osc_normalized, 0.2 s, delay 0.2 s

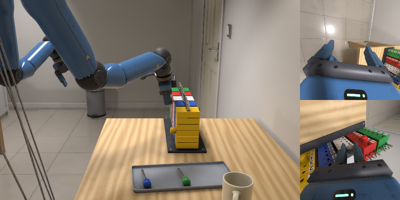R 647 -38 162, 38 31 -87, 48 74 47, 23. L 404 433 183, 47 6 -88, 71 -63 33, 94. Base. Camera -96 -1046 529, 52 80 -28, 84 -54 0

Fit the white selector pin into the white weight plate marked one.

[0.000, 0.000, 0.000, 0.000, 0.000, 0.000, 0.70, 0.000, 0.000, 0.000, 0.000, 0.000, 0.000, -1.00, 0.000, 0.000, 0.000]
